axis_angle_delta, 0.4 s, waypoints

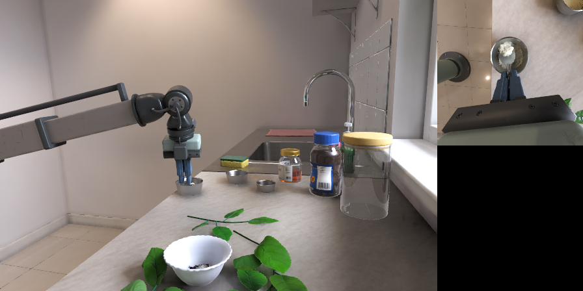R 884 244 54, -6 21 -98, 97 26 0, 8. Camera 1212 -513 288, -29 94 -17, 96 28 -4

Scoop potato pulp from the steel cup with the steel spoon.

position: 0.2 -1.1 0.7; rotation: 0.96 0.24 -0.12 19.4; gripper: 0.0
